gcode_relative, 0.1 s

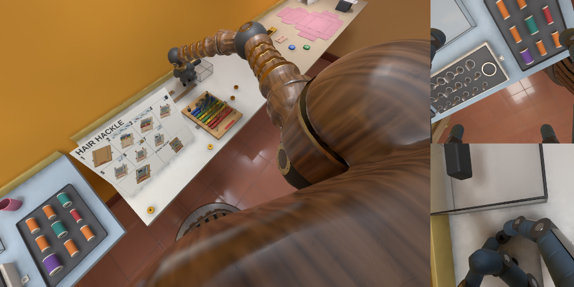R 931 -394 25, 38 -33 -87, -66 56 -50, 103, tips 0 -148 155, 18 -1 179, 0 -26 114, -18 -1 179. L 414 621 336, 0 0 -100, 50 -87 0, 195, tips 0 110 179, 110 0 179, 0 -110 179, -110 0 179. Base. Camera 91 -35 765, 40 -27 -88, -56 -83 0

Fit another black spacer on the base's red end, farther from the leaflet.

T1 G91 G1 X-0.7 Y0.4 Z8.6 A0.0 B0.0 C0.0 S102.4
T1 M100 (index) -0.1 1.0 0.1
